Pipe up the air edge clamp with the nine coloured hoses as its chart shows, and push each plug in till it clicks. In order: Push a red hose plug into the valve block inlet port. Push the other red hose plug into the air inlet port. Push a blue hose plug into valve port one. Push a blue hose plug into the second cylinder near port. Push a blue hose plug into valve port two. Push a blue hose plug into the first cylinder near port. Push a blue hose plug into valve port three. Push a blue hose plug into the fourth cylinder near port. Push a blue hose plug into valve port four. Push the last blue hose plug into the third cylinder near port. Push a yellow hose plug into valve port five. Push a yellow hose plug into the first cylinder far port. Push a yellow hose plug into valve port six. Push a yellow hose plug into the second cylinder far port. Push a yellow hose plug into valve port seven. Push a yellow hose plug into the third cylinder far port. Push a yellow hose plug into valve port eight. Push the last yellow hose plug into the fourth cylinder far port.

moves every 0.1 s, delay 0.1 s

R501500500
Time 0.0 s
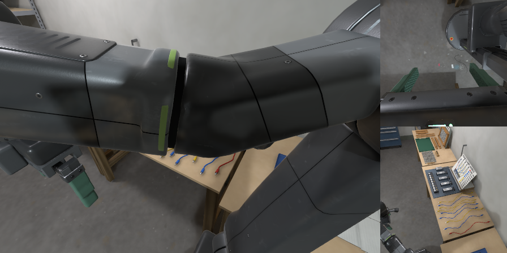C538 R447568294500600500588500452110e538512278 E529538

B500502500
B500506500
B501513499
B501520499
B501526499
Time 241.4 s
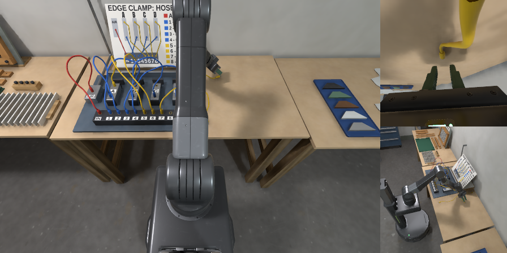C555 R540664459557575533450500586026e500553378 E500555

R500509498495501509500
R499509499494501511500
R499510498494501511500
R499510498495501509500
R499511498497500506500
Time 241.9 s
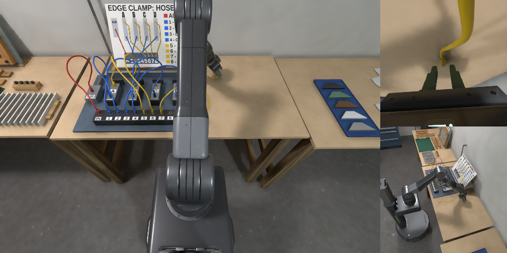C555 R540670458542588524451500587026e502555379 E500555

R498511498498500503500
R499507499
hold
hold
R499499499500500500474
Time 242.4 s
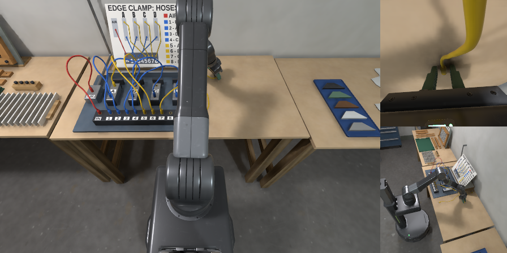C555 R540673458539589522451500587026e502557380 E500555

hold
hold
hold
hold
hold
hold
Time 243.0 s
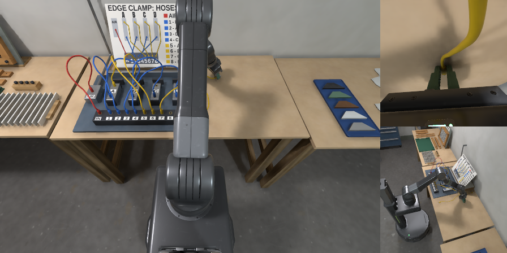C555 R540673458539589522451500587012e502557380 E500555

hold
R501487499
R501473499500500501500
R500459496499500504500
R499452492496500506500
R498448489495500509500
R497448487494500511500
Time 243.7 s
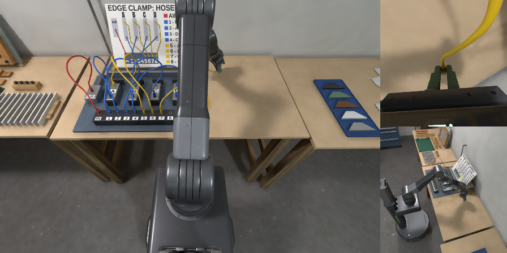C555 R540652456532593518451499587012e503545371 E500555

R497448485493500512500
R496448485492500512500
R494448485492500513500
R492448484492499514500
R486449484491499515500
